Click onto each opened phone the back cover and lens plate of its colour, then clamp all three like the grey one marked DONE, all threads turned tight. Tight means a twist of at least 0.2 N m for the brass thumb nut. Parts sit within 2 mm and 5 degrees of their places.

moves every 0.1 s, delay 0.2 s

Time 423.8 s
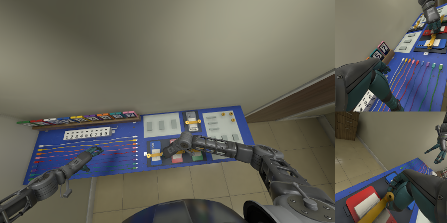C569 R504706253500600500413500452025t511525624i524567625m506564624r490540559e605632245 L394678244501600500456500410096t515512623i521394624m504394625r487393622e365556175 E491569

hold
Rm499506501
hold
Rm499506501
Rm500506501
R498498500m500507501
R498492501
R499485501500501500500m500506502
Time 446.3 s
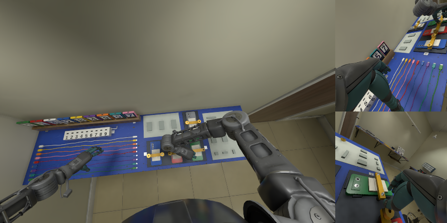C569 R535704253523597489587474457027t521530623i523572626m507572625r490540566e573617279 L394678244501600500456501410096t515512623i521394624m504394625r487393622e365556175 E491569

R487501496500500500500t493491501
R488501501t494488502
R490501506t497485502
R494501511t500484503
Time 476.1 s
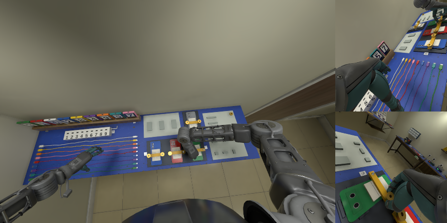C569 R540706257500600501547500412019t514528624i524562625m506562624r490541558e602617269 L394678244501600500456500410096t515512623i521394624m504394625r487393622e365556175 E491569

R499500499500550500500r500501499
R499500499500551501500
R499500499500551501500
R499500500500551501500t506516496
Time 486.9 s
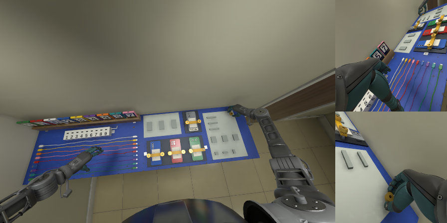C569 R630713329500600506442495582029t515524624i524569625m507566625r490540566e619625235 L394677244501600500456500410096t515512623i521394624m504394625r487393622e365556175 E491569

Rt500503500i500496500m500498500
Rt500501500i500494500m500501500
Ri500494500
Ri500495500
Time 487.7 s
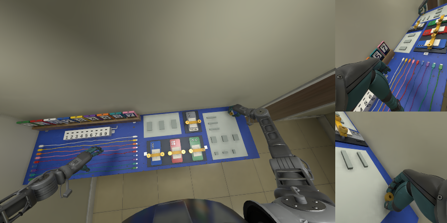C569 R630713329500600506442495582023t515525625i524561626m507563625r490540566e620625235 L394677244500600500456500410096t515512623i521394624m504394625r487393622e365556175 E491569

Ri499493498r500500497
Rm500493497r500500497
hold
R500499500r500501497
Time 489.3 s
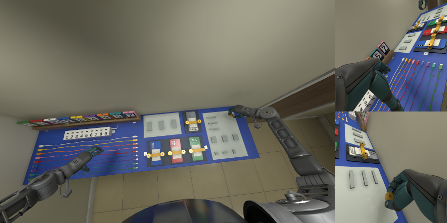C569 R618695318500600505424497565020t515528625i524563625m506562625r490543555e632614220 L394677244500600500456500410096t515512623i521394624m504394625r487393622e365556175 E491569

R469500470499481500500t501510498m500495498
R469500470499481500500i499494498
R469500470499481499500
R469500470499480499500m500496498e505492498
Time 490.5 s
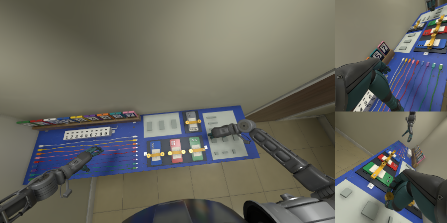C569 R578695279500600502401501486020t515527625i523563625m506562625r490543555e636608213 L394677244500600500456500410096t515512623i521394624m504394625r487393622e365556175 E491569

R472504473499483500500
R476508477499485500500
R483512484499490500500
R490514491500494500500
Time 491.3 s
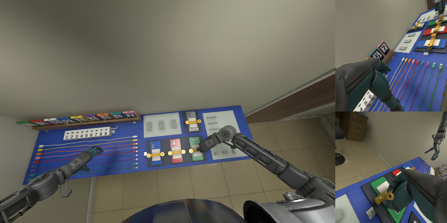C569 R560701262501600501413501451020t515527625i523563625m506562625r490543555e631615215 L394677244500600500456500410096t515512623i521394624m504394625r487393622e365556175 E491569

hold
R505502496499500501500t500512497m500495499
R508504492t500513496i499493498m500495498
R508505491
R504505494m500494497
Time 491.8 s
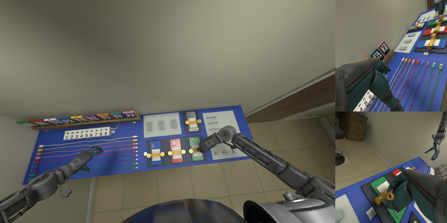C569 R561701262500600500413500451020t515527625i523563625m506562625r490543555e631615215 L394677244500600500456500410096t515512623i521394624m504394625r487393622e365556175 E491569

R502505498m500494498
R500505500
R500504500
R500503500
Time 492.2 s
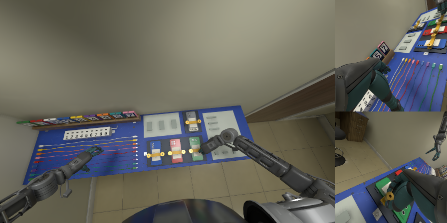C569 R563703259500600500413500451020t514527624i524562625m506562625r490543555e632614213 L394677244500600500456500410096t515512623i521394624m504394625r487393622e365556175 E491569

R500502500
hold
Rt502515497i499492498
Rt503517496m500494498
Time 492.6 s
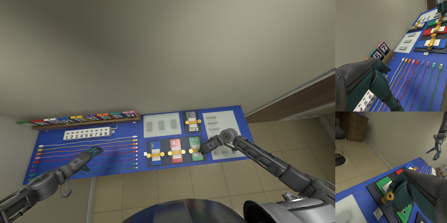C569 R563704259499600500413499451020t514527624i524562625m506561625r490543555e631615213 L394677244500600500456500410096t515512623i521394624m504394625r487393622e365556175 E491569

R500501500500504500500t503518495i498491497m500493497
R500500500500523499500t502516496m500494498
R500500500500544499500t502514497i499493498m500495498
R501500500500555500500t502513497i499494498m500496498e502486453
R501500501500557500500t502512497
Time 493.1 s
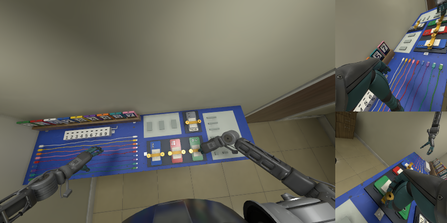C569 R563704260500600500404500471019t514527625i523562625m506561625r490543555e632613211 L394677244501600500456501410096t515512623i521394624m504394625r487393622e365556175 E491569

R500500501500555500500t502511498i499495499m500496499e474505433
R501500501500551500500t502509498m500497499e460512430
R501500500500522500500t501504499i500498499m500499499e478507466
R501500499501482500500t500500499i500501500m500500499e515495523
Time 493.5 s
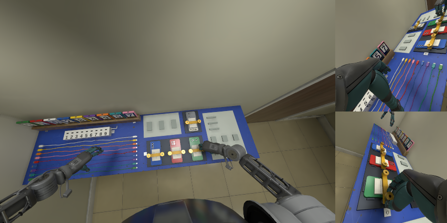C569 R564704260499600499412500548020t514527625i524562625m506561625r490543555e629611189 L394677244501600500456500410096t515512623i521394624m504394625r487393622e365556175 E491569

R502500500501455500500t500498500i500503500m500502500e535489560
R502500499500447500500t500496500i500505500m500505500
R501500498500445500500t500494500i500507499m500509500r500499503e513502559
R500500499500445501500t501496500i500506500m500509500r500497506
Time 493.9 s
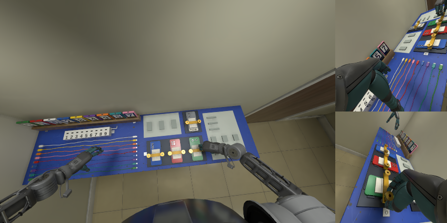C569 R564704260500600500402500522024t514526624i524566626m506564625r490543555e630610191 L394677244501600500456501410096t515512623i521394624m504394625r487393622e365556175 E491569

R499500500500445501500t501499500m500507500r500497507
R499500500500445500500i500501500m500502500r500498506
R500499500500445500500m500499500r500500505
R499499500499445500500
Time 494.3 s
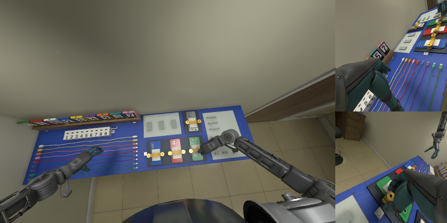C569 R564704259500600500416500445036t515521625i524572625m506573625r490540562e633613213 L394677244500600500456500410096t515512623i521394624m504394625r487393622e365556175 E491569

R499500501499459500500
R499500501500480500500
hold
hold
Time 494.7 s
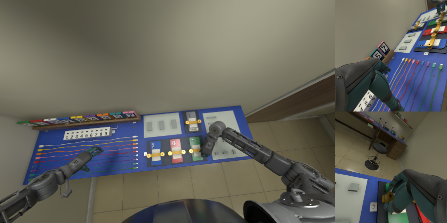C569 R564704259499600500467499406035t515522625i524571625m506572625r490540566e626620227 L394677244500600500456500410096t515512623i521394624m504394625r487393622e365556175 E491569

hold
hold
R497500494
R496500489
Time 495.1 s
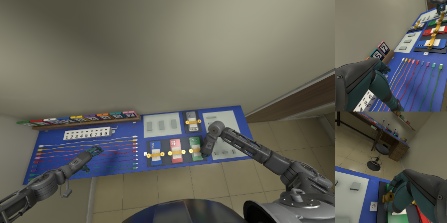C569 R564704259500600500468500405035t515522625i524571625m506572625r490540566e626621227 L394677244500600500456500410096t515512623i521394624m504394625r487393622e365556175 E491569

R501501487
R506501489t500503499
R506501488t502507499
R503501487t503509499
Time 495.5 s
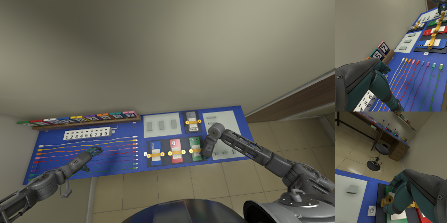C569 R564704256499600500468500405041t513516625i524571625m506572625r490540566e626620226 L394677245500600500456501410096t515512623i521394624m504394625r487393622e365556175 E491569

R497500487t502511499
R492500489t500513499
R488500492t498513498
R485500497t495511498
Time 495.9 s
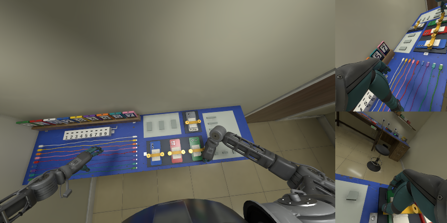C569 R565704252500600500468500405040t519517625i524571625m506572625r490540566e628618224 L394677244501600500456501410096t515512623i521394624m504394625r487393622e365556175 E491569

R484500503t492507498
R486500508t490502500
R492501512t491496501
R497501513t493492502
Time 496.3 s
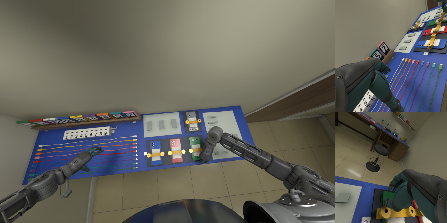C569 R560704251500600499468499405024t519533622i524571625m506572625r490540566e627620224 L394677244500600500456500410096t515512623i521394624m504394625r487393622e365556175 E491569

R503501512t497490502
R507500510t499488502
R511500507t502488502
R514501503t504489502
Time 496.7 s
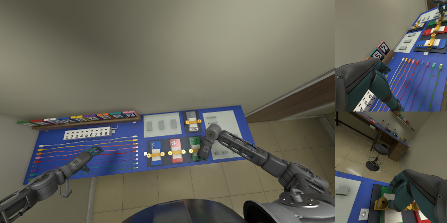C569 R559704255499600500468499405027t509530623i524571625m506572625r490540566e624622226 L394677244500600500456500410096t515512623i521394624m504394625r487393622e365556175 E491569

R515501499t507492501
R513501494t510497501
R509500489t510502500e505495492
R504500487t508506500
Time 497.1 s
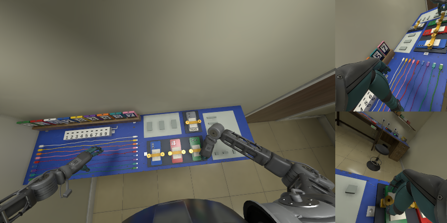C569 R563704256499600500468500405042t509515625i524571625m506572625r490540566e626620226 L394677244500600500456501410096t515512623i521394624m504394625r487393622e365556175 E491569

R498500488t504508499
R493500491t501509499
R489500495t498509499
R486500498t496509499
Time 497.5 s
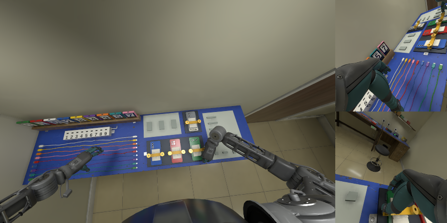C569 R565705252500600500468500405040t521516625i524571625m506572625r490540566e628619223 L394678244501600500456500410096t515512623i521394624m504394625r487393622e365556175 E491569

R485500503t493508499
R485501508t491504500
R490501512t489499501
R495501514t488493502
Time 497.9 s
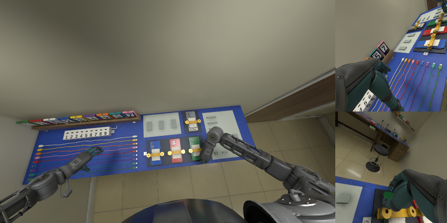C569 R560704251500600499468499405027t524530623i524571625m506572625r490540566e626621224 L394678244501600500456500410096t515512623i521394624m504394625r487393622e365556175 E491569

R502501514t490488502
R507501513t493486502
R512501508t498485502
R514500503t502489501
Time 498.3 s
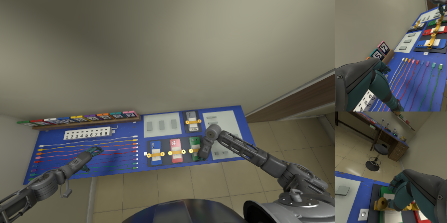C569 R559705255499600500468499405026t510530623i524571625m506572625r490540566e624623225 L394677244500600500456500410096t515512623i521394624m504394625r487393622e365556175 E491569

R513500497t505493501
R511500494t508498500
R508501490t508503500
R504501488t508507500
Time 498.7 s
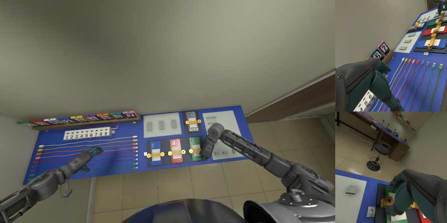C569 R564705256499600500468500405043t508514625i524571625m506572625r490540566e626621225 L394677244501600500456500410096t515512623i521394624m504394625r487393622e365556175 E491569

R498500488t505510500
R493500490t503512500
R488500494t500512499
R485500497t497512499
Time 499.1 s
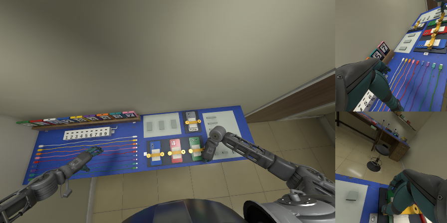C569 R565705252500600500468500405043t519514625i524571625m506572625r490540566e628619224 L394678244501600500456500410096t515512623i521394624m504394625r487393622e365556175 E491569

R485500503t494509498
R485500507t491508499
R487500511
R493500514t486496501
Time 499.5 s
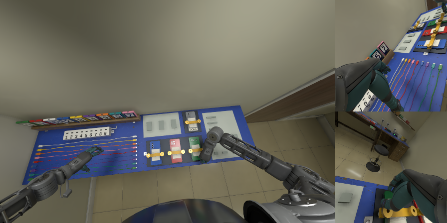C569 R561705251500600499468499405028t526529623i524571625m506572625r490540566e626620224 L394678244501600500456500410096t515512623i521394624m504394625r487393622e365556175 E491569

R501501514t488490501
R507501512t491486502
R511501508t496484502
R514501504t501486502
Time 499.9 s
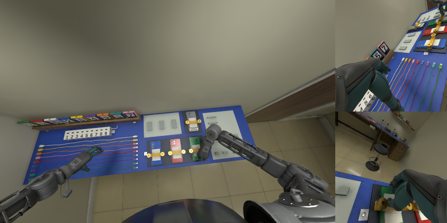C569 R559705255499600500468499405023t510534622i524571625m506572625r490540566e624623226 L394677244500600500456500410096t515512623i521394624m504394625r487393622e365556175 E491569

R514501499t505489502
R513500494t509494502
R509500490t511499501
R504501488t511504501
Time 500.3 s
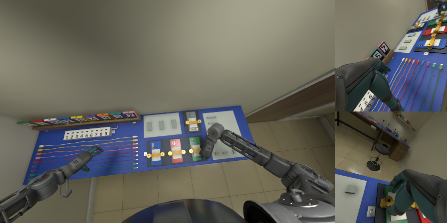C569 R563705256499600500468500405041t505515624i524571625m506572625r490540566e626621226 L394677244500600500456500410096t515512623i521394624m504394625r487393622e365556175 E491569

R498501488t508509500
R493500490t505511500
R489500494t501513499
R486500497t497513499
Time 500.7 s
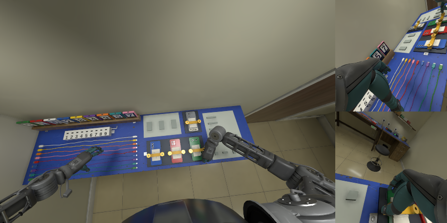C569 R565705252500600500468500405044t519512625i524571625m506572625r490540566e628619224 L394678244501600500456500410096t515512623i521394624m504394625r487393622e365556175 E491569

R484500502t494512499
R485500506t492509499
R486500509
R489500512t485502499
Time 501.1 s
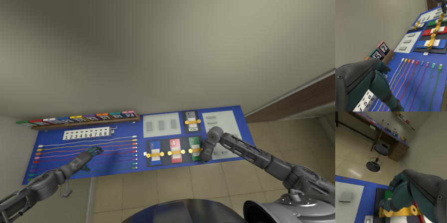C569 R562705251501600500467500405034t529523624i524571625m506572625r490540566e626620224 L394678244501600500456500410096t515512623i521394624m504394625r487393622e365556175 E491569

R497500515t485494501
R506501514t484489501
R511501510t489484502
R514501506t494481503
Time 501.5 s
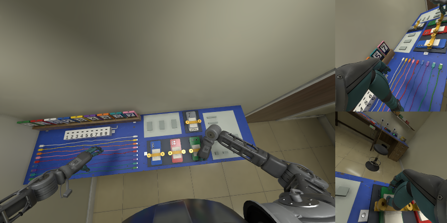C569 R559705254499600499468499405019t515538621i524571625m506572625r490540566e624622226 L394677244500600500456500410096t515512623i521394624m504394625r487393622e365556175 E491569

R514501500t501483503
R514501495t505487503
R510501491t510494502
R505501488t513500502
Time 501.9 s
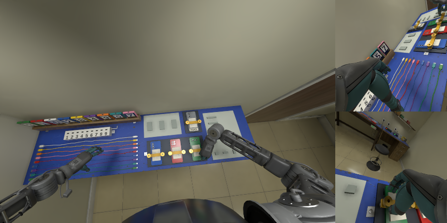C569 R563705256499600500468500405039t501518623i524571625m506572625r490540566e626621226 L394677244500600500456500410096t515512623i521394624m504394625r487393622e365556175 E491569

R499501488t513506501
R494501489t511511500
R489500492t507515499
R486500495t502518499
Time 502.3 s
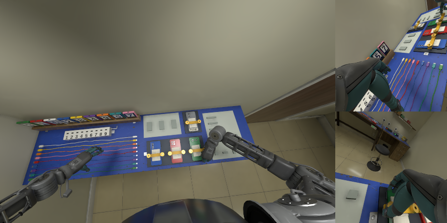C569 R565705252500600500468500405049t515508625i524571625m506572625r490540566e628619224 L394678244501600500456501410096t515512623i521394624m504394625r487393622e365556175 E491569

R485500500t497519499
R484500504t495517498
R487500508t492514498
R489500510t487511498
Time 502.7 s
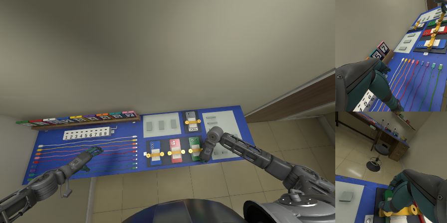C569 R562705252501600500468500405038t530519625i524571625m506572625r490540566e626620224 L394678244501600500456500410096t515512623i521394624m504394625r487393622e365556175 E491569

R493500511t483509499
R495500511t480505500
R495500508t478501501
R493500506t476497501
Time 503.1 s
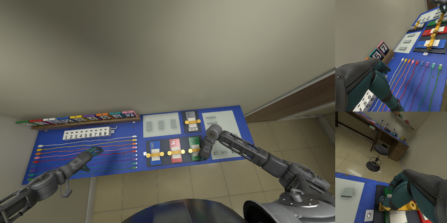C569 R561705254501600499467500406026t533530622i524571625m506572625r490540566e624622226 L394678244501600500456500410096t515512623i521394624m504394625r487393622e365556175 E491569

Rt475495501
Rt473493500
Rt471491500
R489500506t470490500
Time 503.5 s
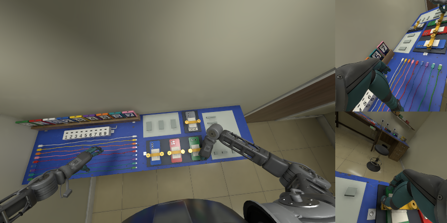C569 R563705255502600499467500405025t529532623i524571625m506572625r490540566e625622226 L395678244501600500456500410096t515512623i521394624m504394625r487393622e365556175 E491569

R492500506t469490499
R495500507t469493498i500499501m500499501
R499501506t477505495m500499500
R507501510500495500500t505503500i500501500m500501500
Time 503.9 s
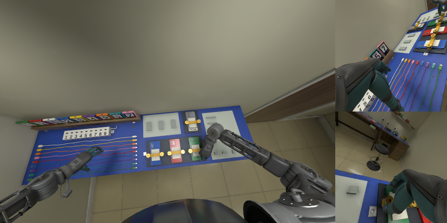C569 R562705257500600500467500406039t506517624i524571625m506572625r490540566e625621226 L394678245501600500456501410096t515512623i521394624m504394625r487393622e365556175 E491569

R505500511500476500500t516508501i499498499m500498499
R500500504500456500500t519501503m500501500
R498500500500445500500t512507500i499495499m500496499e482511522
R500500500500446500500t506513497i499492498m500493498r500500497
